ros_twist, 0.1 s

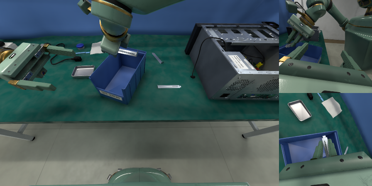R 611 93 172, 58 23 -78, 80 -33 50, 17. L 453 212 212, -12 -99 -7, -99 13 -11, 110. Camera 241 -1 398, 56 -1 -83, -1 -100 0

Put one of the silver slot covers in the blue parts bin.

right_twist: {linear: {x: 0.056, y: -0.016, z: -0.135}, angular: {x: 0.00, y: 0.00, z: 0.00}}
right_gripper: {position: 0.000}
left_twist: {linear: {x: 0.000, y: -0.001, z: 0.000}, angular: {x: 0.00, y: 0.00, z: 0.00}}
left_gripper: {position: 0.110}
